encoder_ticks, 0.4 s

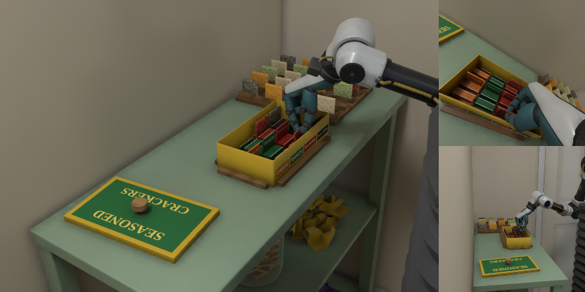R joints -8 23 122 8 -81 35, 389 -328 65, -2 8 -100, 92 -38 -5, 0, tips 15 39 124, 16 54 125, 7 45 63, -10 43 56, -22 42 51. Torso joints 428. Base. Camera 186 629 589, 33 -80 -50, -93 -35 -5
1952,2310,3439,2139,1131,2446,0,15,39,124,16,54,125,7,45,63,-10,43,56,-22,42,51,428,0,0,2048

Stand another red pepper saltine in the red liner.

1915,2389,3446,2226,1191,2520,0,16,49,121,18,43,121,7,45,63,-10,44,56,-21,41,52,428,0,0,2048
